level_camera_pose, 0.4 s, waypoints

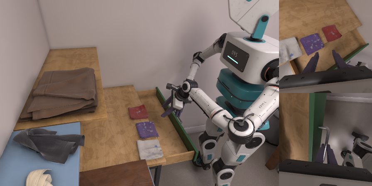R 311 884 1038, -21 95 -23, 93 26 24, 12. L 166 682 843, -38 87 33, 13 -30 94, 59. Base. Camera 1575, 1 55 83, 100 -3 0
R578721510479595477593526524012 L541671461462587533513470594059 B500500500

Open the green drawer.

R578720510481596477594524524023 L542671461462587533513470594059
